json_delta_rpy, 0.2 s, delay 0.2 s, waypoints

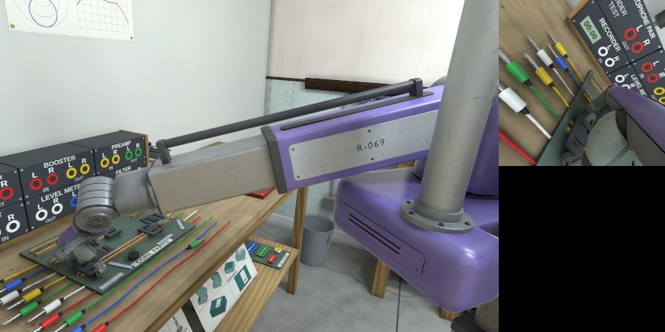R 351 649 24, 17 -19 -97, 75 67 0, 37, tips 15 9 122, 15 86 123, 6 36 87, -9 31 79, -18 32 70. Base. Camera -312 568 466, 87 -37 -32, -38 -92 5

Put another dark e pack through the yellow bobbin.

{"arm": {"position": {"x": 0.2, "y": 0.1, "z": -0.6}, "rotation": {"roll": 0.2, "pitch": -0.1, "yaw": -0.7}, "thumb": {"thumb_x": 0.1, "thumb_y": 0.5, "thumb_z": 0.0}, "index": {"index_x": 0.0, "index_y": -2.0, "index_z": 0.0}, "middle": {"middle_x": 0.0, "middle_y": 0.1, "middle_z": 0.2}, "ring": {"ring_x": 0.0, "ring_y": 0.0, "ring_z": -1.1}, "little": {"little_x": 0.3, "little_y": 0.4, "little_z": 0.8}}, "base": {"forward": 0.0, "left": 0.1, "turn_left": 0.0}}
